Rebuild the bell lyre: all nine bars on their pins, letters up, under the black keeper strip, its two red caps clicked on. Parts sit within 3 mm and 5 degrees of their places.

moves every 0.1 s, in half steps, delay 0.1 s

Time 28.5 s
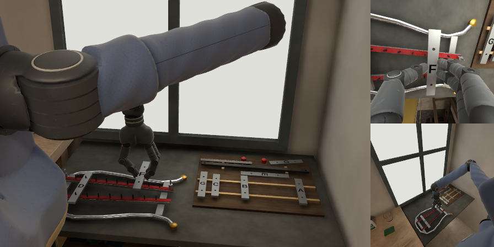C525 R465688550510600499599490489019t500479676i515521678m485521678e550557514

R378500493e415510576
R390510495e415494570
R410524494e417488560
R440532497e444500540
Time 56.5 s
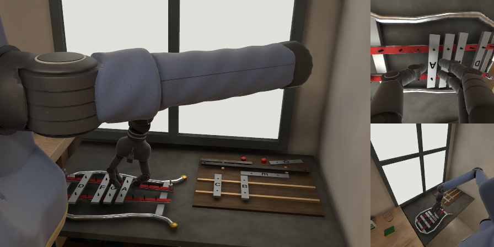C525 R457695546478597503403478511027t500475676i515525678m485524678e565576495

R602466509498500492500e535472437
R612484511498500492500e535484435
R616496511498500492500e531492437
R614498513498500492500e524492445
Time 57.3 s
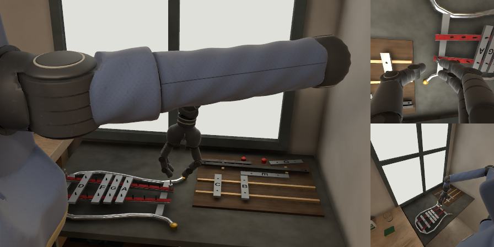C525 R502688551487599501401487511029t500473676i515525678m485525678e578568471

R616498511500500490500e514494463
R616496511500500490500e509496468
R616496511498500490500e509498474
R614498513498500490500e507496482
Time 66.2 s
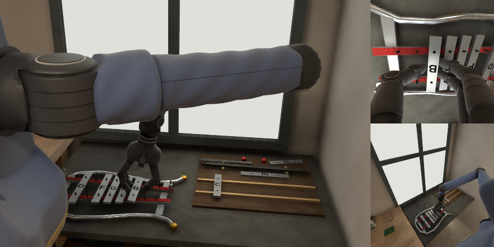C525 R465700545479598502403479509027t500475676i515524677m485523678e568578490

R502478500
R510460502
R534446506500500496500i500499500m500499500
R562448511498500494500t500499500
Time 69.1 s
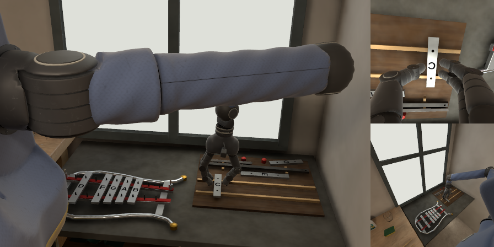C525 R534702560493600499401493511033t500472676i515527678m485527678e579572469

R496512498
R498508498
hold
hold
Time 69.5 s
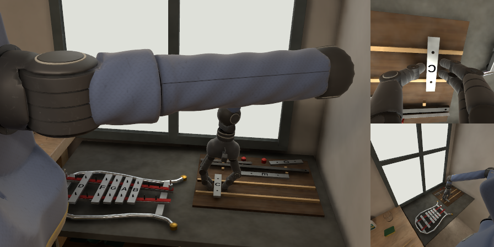C525 R534705560491600500401491511033t500472676i515527678m485527678e579573469

Rt500503501i500496500m500495500
Rt500509501i500490500
Rt500504500i500495500m500495500
Rt500506500i500495500m500494500
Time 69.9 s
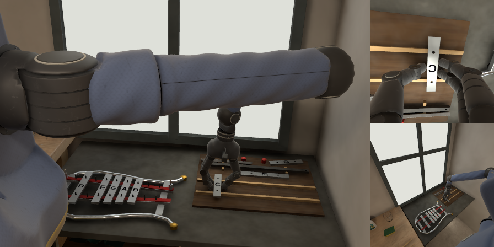C525 R534705560491600500401491511024t500476677i515522678m485523678e579573469

Rt500501500i500500499m500494500
Rt500510497i500493498m500494498
Rt500518493i500486495m500489495
Rt500523490i500483494m500486494
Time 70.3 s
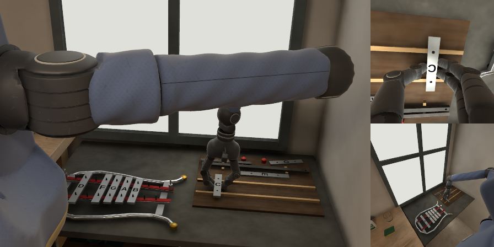C525 R534705560491600500401491511021t500477677i515521678m485521679e579573469

R496494498t500521491
R496478498
R492456498m500485494
R472434491500500502500i500483494
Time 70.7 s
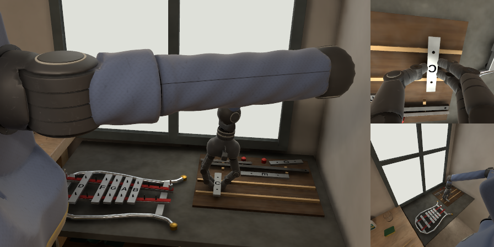C525 R534703560491600500401491511020t500479676i515521678m485521678e579573468

R449426486500500504500e502476490
R421440478500500506500e502480498
R399464473500500508500e498496506
R389484471500500508500e495506514
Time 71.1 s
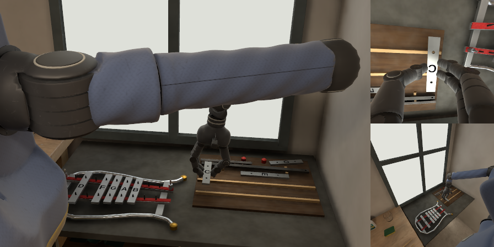C525 R521690557488599501401488511019t500479676i515520678m485520678e580568466

R387492471502500508500e495508516
R385498469502500510500e495508518
R385500469502500510500e493512524
R387500469502500510500e491514526
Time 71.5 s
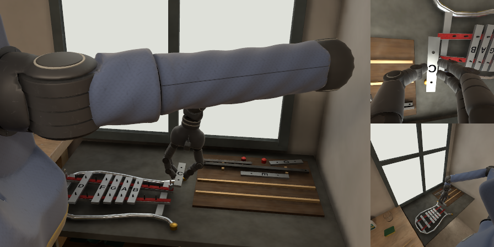C525 R498689551482598502402482511019t500479676i515520678m485520678e578569470

R391504469502500510500e489518530
R409516476500500508500e487522529
R429526481500500506500e489522526
R458530490
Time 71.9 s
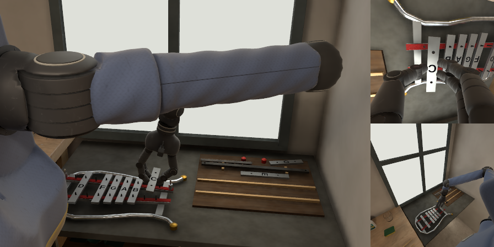C525 R477692546478597502403477511019t500479676i515520678m485520678e575572477

R482528491500500504500
R494510498
hold
R498498498
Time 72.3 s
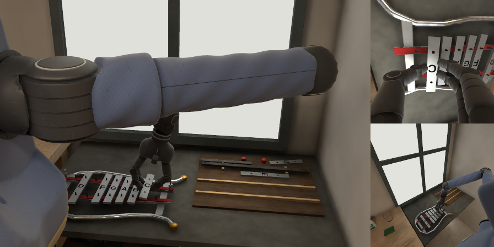C525 R474697545475597502404475511019t500479676i515520678m485520678e574576480

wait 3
R498498498
R496502498498498498500
R496506498
R496506498
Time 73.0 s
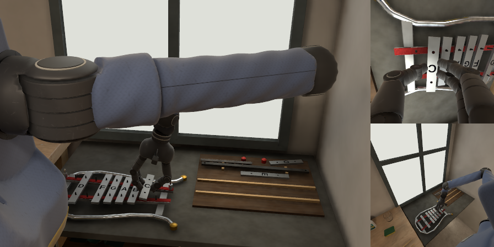C525 R474697544476597502404476511019t500479676i515520678m485520678e574576480

R498506498
R498506498
R498506500
R498506500
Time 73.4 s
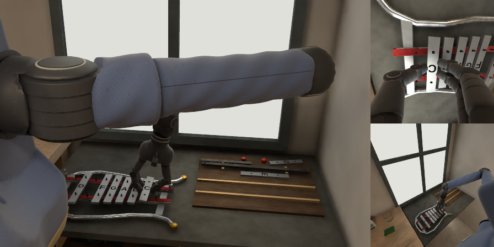C525 R474699544476597501403476510019t500479676i515520678m485520678e573577481

R498504500
R498502498
hold
hold
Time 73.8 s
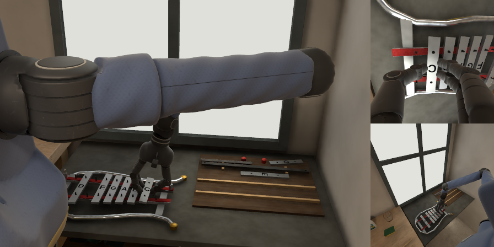C525 R474700544476597501404476510019t500479676i515520678m485520677e573577481

R498496498
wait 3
R498498498t500513495i500490497m500491497
Rt500502499i500498499m500498499
Rt500499500i500501500m500501500
Rt500498500i500502500m500502500
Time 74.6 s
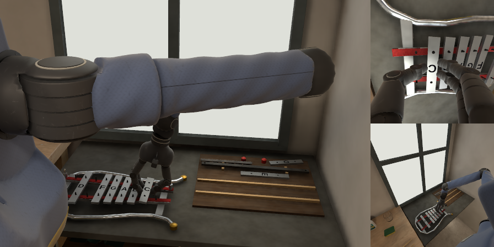C525 R474700544476597501404476511021t500478676i515521678m485521678e573577481

Rt500497500i500503500m500503500
Ri500503500m500503500
Ri500503500m500503500
hold
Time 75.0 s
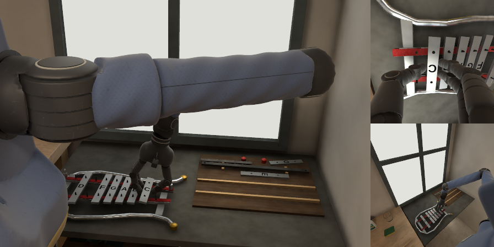C525 R474700544476597501404476511026t500475677i515523678m485523677e573577481

Ri500503501m500503501
R500502498
R502496498
R502478498500498500500
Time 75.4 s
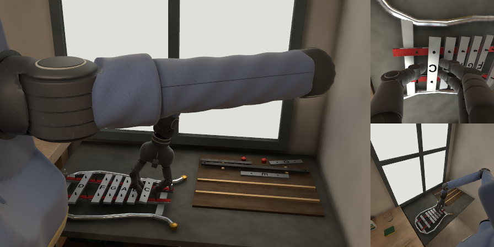C525 R474700544476597501404476510028t500474677i515525678m485525677e573577481

R510456504502494498500
R531438515504486496500m500499500
R557438529506474494500t500499500i500499500
R582456540506464494500e509468476
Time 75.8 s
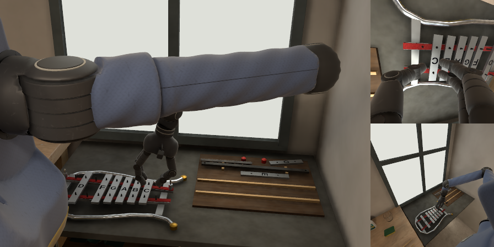C525 R479691547477597502403477503029t500474677i515526678m485525678e575574478

R594478546508458492500e507472482
R600490551508454490500
R600496549508454490500
R602496549508454490500
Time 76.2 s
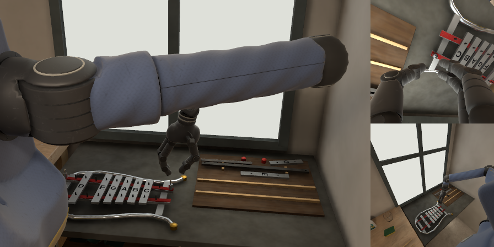C525 R497687555481598501405481475029t500474677i515525678m485525678e576568474

R602498549508454490500m500501500
R600496549507454488500e495484512
R600496549507454488500e493484516
R600496551506454490500e489486522
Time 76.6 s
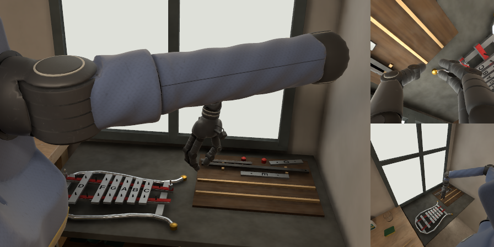C525 R521687567486599500420489441029t500473677i515525678m485525678e576566474

R600498549506454490500
R600496551504454490500
R600496551504454490500
R600496551504454490500
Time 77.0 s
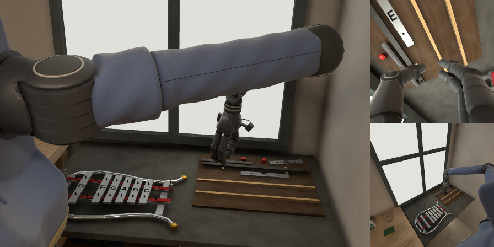C525 R543687578491600500444495417030t500473677i515525678m485526678e575563478

R598500546505454488500e478488541
R598504548503454488500
R586512544502460490500
R565532533502470492500
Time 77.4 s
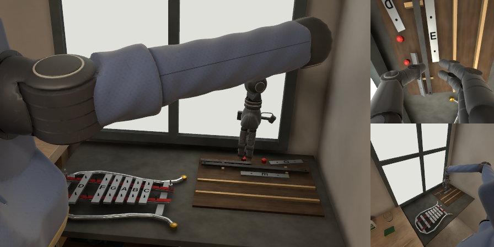C525 R565688589497600499474499403030t500473677i515525678m485526678e570561486

R541542520502480494500
R520540507502490496500
R504526502
R498512498500500498500
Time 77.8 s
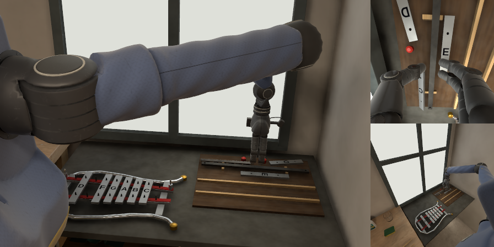C525 R573697592499600500487500401030t500473677i515525678m485526678e567564492

hold
hold
hold
hold
R498510498498500500500i500499500
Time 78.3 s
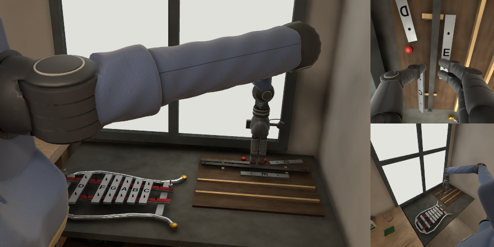C525 R573698593500600500487500401030t500473677i515525678m485526678e567565493

R496522500494500500500t500505499i500495499m500496499
R496524500494500500500t500503500i500497500m500497500
R496520500496498500500t500505499i500496499m500496499
R498516498t500510497i500492498m500492498
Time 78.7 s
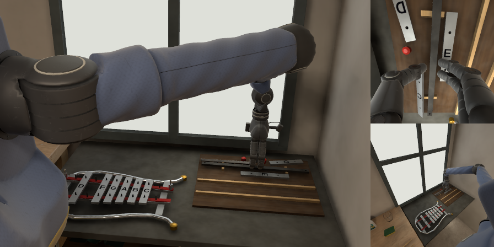C525 R573702593500600497487497401024t500476676i515522678m485523678e564567497

R498514496t500502500i500498500m500499500
R498508496t500497501i500502501m500501501
R498502498i500504501
Rt500496501i500504501
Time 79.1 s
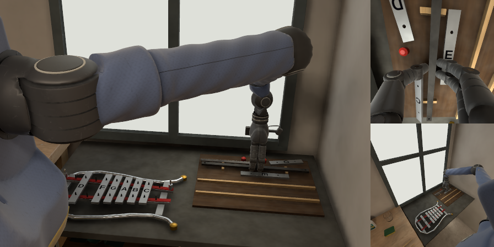C525 R573705593500600496487496401018t500479676i515519678m485520677e564569498

Rt500499501i500504501m500502501
Rm500501500
hold
hold
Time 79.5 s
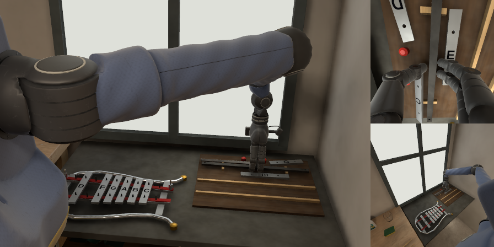C525 R573705593500600496487496401023t500477677i515522678m485522678e563569498

Rt500505500i500496500m500496500
Rt500506500i500494500
Rt500506499m500496500
Rt500505500i500494500m500495500
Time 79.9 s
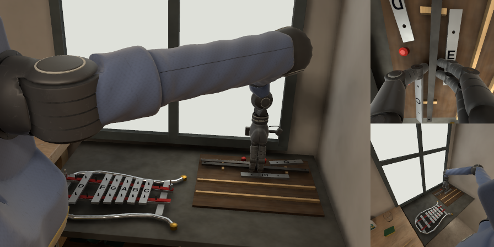C525 R573705593500600496487496401017t500481677i515519679m485520678e563569498

Rt500505498i500496498m500497499
Rt500513495i500490496m500491497
R498494496t500521490i500485493m500485494
R496478492500502500500m500486494
R495464480500504500500i500484494m500485494
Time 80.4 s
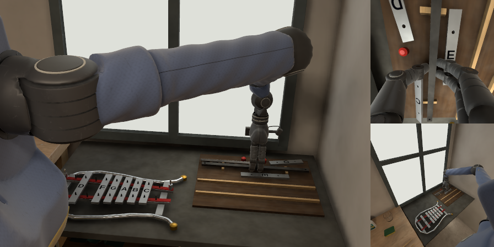C525 R573705593500600496487496401013t500483676i515517678m485518678e564569498

R492464448500510500500e526484457
R490474413500516500500t500520491i500483494m500484494e541484430
R489486391498520500500
R487492387498522502500
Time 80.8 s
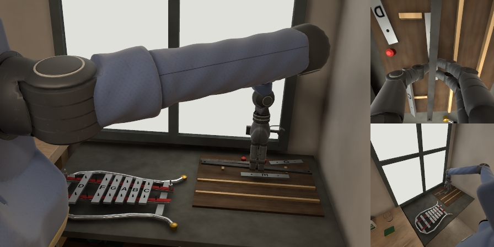C525 R572699580500600496479496402012t500483676i515517678m485518678e570565487

R487504395498520502500
R488504409500518502500
R489514435500512500500
R494522460498508500500
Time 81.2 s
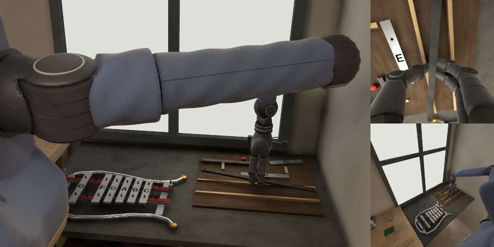C525 R569700559499600496465496406012t500483676i515517678m485518678e579566467

R497522484
R498516496
hold
R496498498
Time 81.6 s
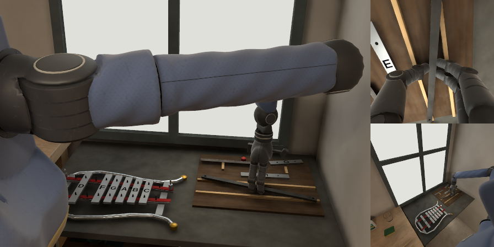C525 R569705556499600495463495407012t500483676i515517678m485518678e581568464

hold
hold
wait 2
Rt500510496i500492497m500492497
Rt500501500i500499500m500499500
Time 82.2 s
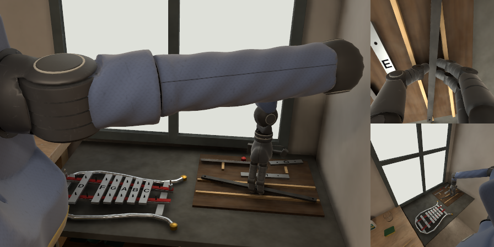C525 R569705556499600495463495407012t500483676i515517678m485518678e581568464

R498496498t500498500i500501500m500501500
Rt500498500i500503500m500503500
Rt500497500i500504500m500504500
Rt500495500i500505500m500505500
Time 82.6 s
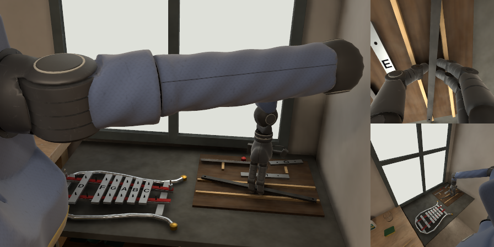C525 R569705556499600495463495407017t500480677i515519679m485520678e581568464

Rm500503500
Ri500503500
Ri500503500
Ri500503500
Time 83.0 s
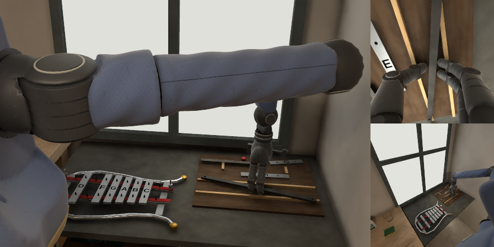C525 R569705556499600495463495407025t500475677i515522678m485523678e581568464

R498488498
R498474498i500504500
R498456498502500500500i500502501e502486490
R496446498506500498500e505482480
R498446496506500498500i500499500
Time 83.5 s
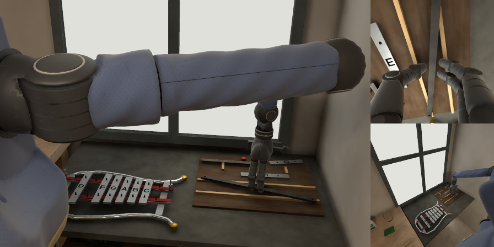C525 R569701556498600496463496407027t500475677i515525678m485524678e581567462

R498458496504500498500
R498474500502500498500
Ri500499500
hold
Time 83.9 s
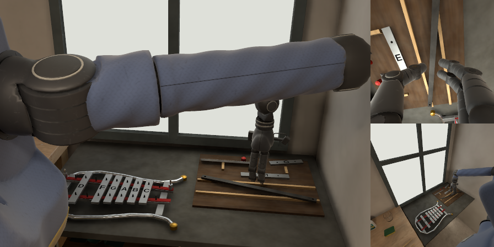C525 R569692556500600500463500407026t500475677i515524678m485524678e582564457

hold
hold
hold
hold
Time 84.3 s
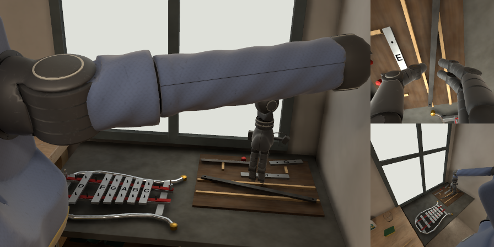C525 R569692556500600500463500407026t500475677i515524678m485524678e582564457

R496494498
hold
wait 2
Rt500496501i500503501m500503501
Rt500481505i500519505m500519505
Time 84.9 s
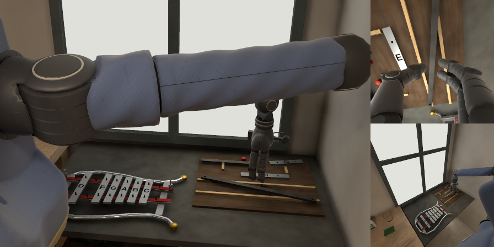C525 R569692556500600500463500407026t500475677i515524678m485524678e582564457

Rt500460506i500543505m500543505
Rt500443500i500551501m500551501
Rt500453496i500549495m500549495
R498496498t500470494m500531494
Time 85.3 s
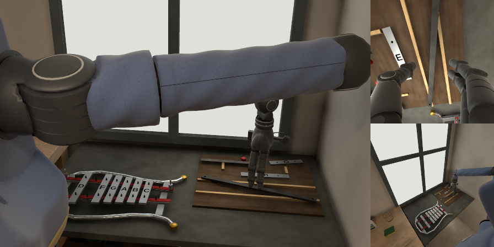C525 R569692556500600500463500407099t500439683i515560684m485560684e582564457

Rt500488496i500516496
Rt500495498
hold
R498498500502508500500t500507499i500492500m500492500
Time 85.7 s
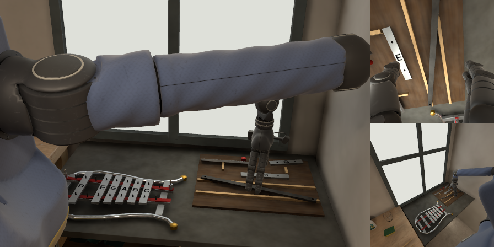C525 R569692556500600500463500407153t500410677i515590678m485590678e582564457

R500498504502522500500t500511500i500488500m500488500
R504500510500542500500t500511500m500489500
R505502518500560500500t500509499i500490499m500490499
R507502524500574500500t500507499i500490499m500489499e493508526
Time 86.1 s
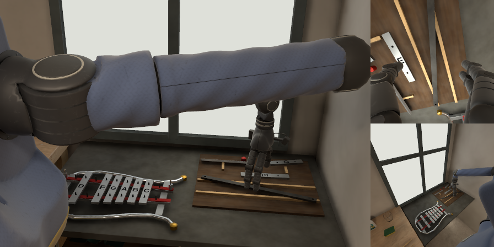C525 R569692557500600500449500414138t500419677i515579679m485579679e582565457

R509502526500582500500t500506500i500489500m500489500e491506532
R507502526500584500500t500506500i500488500m500488500
R507504524500586500500t500507500i500488500m500488500
R509504524500586500500t500508500i500488500m500488500
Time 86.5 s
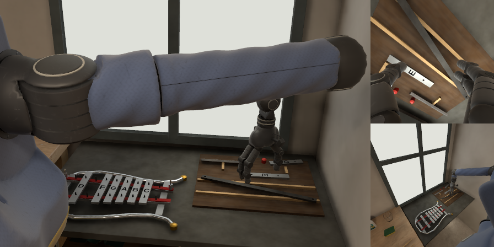C525 R571694563500600500410500456117t500427677i515567678m485566678e581566463

R509502526502584500500t500508500i500488500m500488500e491512526
R509502526502584500500t500508500i500488500m500488500
R509502524500584498500t500509500i500488496m500488495
R509502524500584500500t500509500i500488491m500488490
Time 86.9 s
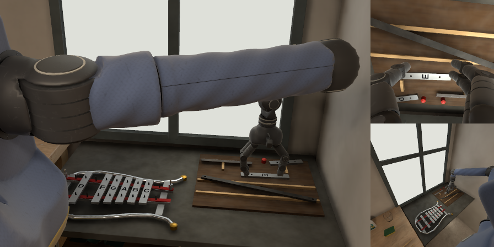C525 R574695569499600500401499517093t500437677i515552678m485552678e579569467

R507504526500586500500t500510500i500487485m500487483
R507502524500584500500t500509500i500488486m500488487e489514532
R509504524500584500500t500511494i500489491m500490492
R509502526500584498500t500512489i500497496m500497497
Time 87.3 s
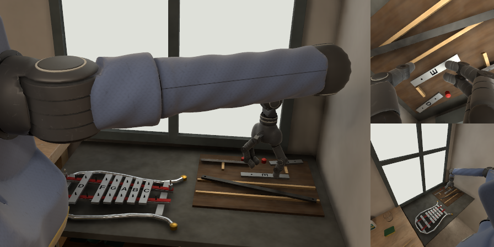C525 R576697574499600500430500571065t500448677i515535664m485535663e577572472

R507504524500584498500t500512485i500498499m500496499
R507502522502578500500t500513487i500498500
R507506518502568500500t500510492i500497500e489516522
R503508514500552500500t500504500i500498499
